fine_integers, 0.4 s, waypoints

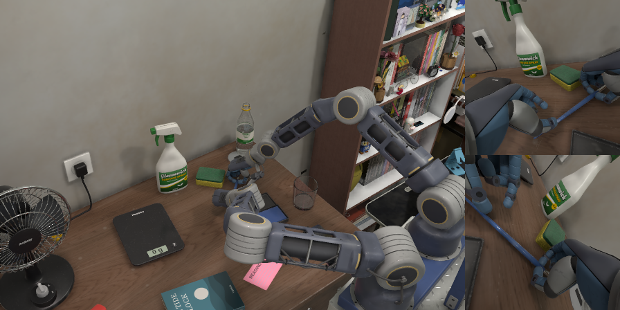R 842 4 8, 0 0 -100, 89 46 0, 0, tips 14 29 90, 16 45 91, 5 38 54, -8 35 48. L 786 110 37, 25 -51 -82, -89 -45 0, 12, tips 12 -22 104, 13 -57 105, 5 -37 62, -8 -34 56. Camera -73 1008 1263, 52 -56 -64, -72 -69 2
84163,351,775,-16303,-26816,-43,0,1450,2908,9034,1589,4542,9132,509,3775,5412,-827,3487,4837,78645,11015,3679,23215,-14333,7276,1177,1243,-2245,10401,1289,-5703,10544,526,-3661,6214,-833,-3367,5555

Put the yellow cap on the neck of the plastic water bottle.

84208,366,1992,-16307,-26818,-35,0,1446,3201,8874,1678,4245,8971,508,3777,5403,-826,3440,4868,78641,11023,3675,23217,-14335,7275,1162,1226,-2212,10403,1275,-5672,10541,524,-3665,6202,-832,-3367,5516
